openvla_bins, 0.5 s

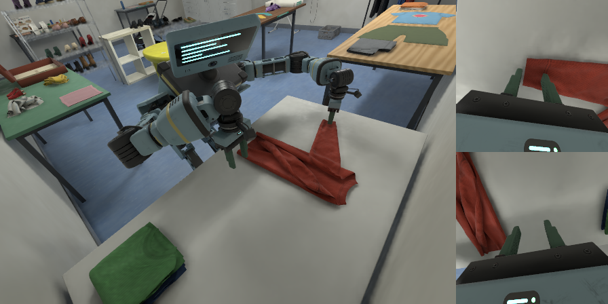R 33 22 655, 18 76 62, -68 56 -49, 49. L 507 -163 1033, 11 73 67, -41 65 -64, 40. Base. Camera 669, -12 -73 -67

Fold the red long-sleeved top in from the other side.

130 161 104 124 131 125 113 130 137 137 128 128 128 92 128 128 128
